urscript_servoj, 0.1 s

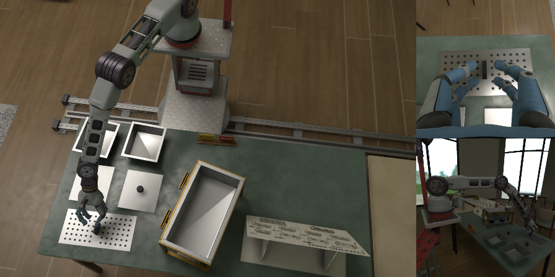R joints 20 80 58 57 14 16, 924 -238 94, 58 1 -81, 2 -100 0, 30, tips 18 -23 147, 18 23 146, -18 23 147, -18 -23 147. Torso joints 621. Base. Camera 1266 283 1607, -45 -7 -89, -14 99 0
servoj([0.3485, 1.4023, 1.0128, 0.9970, 0.2494, 0.2876])
rq_move(194)
set_thumb([0.018, -0.023, 0.147])
set_index([0.018, 0.023, 0.146])
set_middle([-0.018, 0.023, 0.147])
set_ring([-0.018, -0.023, 0.147])
set_torso([0.621])
set_base([0.000, 0.000, 0.0000])

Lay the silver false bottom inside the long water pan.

servoj([0.3453, 1.4288, 0.9791, 0.9717, 0.2516, 0.3158])
rq_move(193)
set_middle([-0.018, 0.023, 0.146])
set_ring([-0.018, -0.023, 0.146])
